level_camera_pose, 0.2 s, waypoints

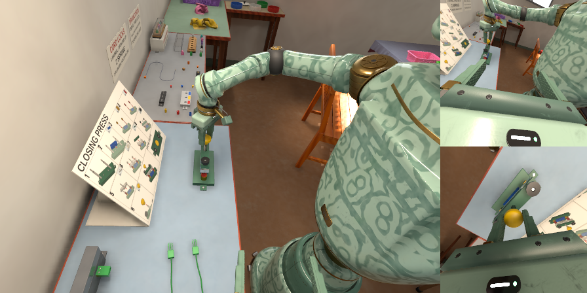R 7 579 629, 0 100 0, -54 0 -84, 36. L 139 424 160, 10 18 98, 99 -10 -9, 110. Base. Camera 738, 7 70 72, 100 -10 0
R502645407500600500446500416036 L535606290510518598599490491110 B500500500

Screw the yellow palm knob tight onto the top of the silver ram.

R502645407500600499412500452032
